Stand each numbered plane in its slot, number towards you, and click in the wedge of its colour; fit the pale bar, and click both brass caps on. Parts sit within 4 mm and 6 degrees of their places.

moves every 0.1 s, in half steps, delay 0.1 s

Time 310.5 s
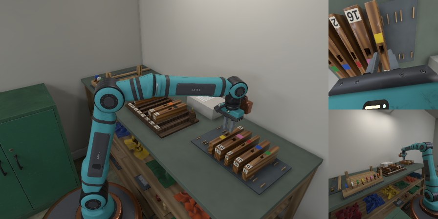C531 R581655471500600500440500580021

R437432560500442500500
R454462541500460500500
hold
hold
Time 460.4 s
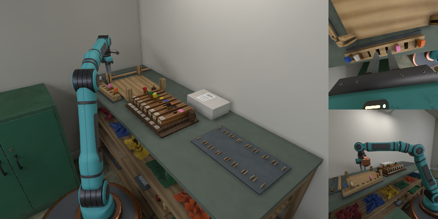C531 R394645640500600500561500420024

R396522575
R405528570
R427532554
R454530532
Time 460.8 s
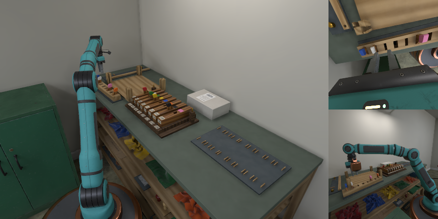C531 R376649654501600499561499421024

R479518513
hold
R496500498
hold
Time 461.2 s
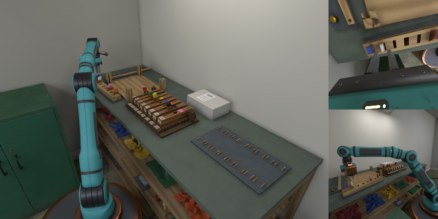C531 R370653658500600500561499421024

hold
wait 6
R499516497
R498536499
R498552499
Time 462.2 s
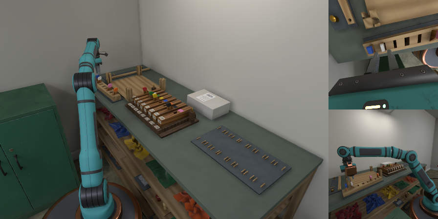C531 R370654658500600500561500421024

R498552499
R501546498
R501540498
R500530496
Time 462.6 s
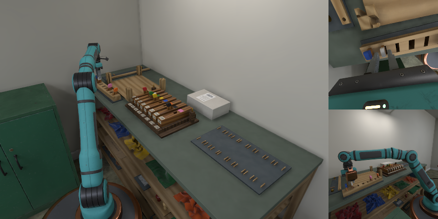C531 R370664659500600500561500421024

R499520497
R499508497
R499502497
hold
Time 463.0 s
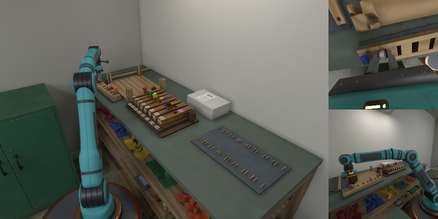C531 R370668659500600500561500421024

R500498496499498502476
hold
hold
R499496497
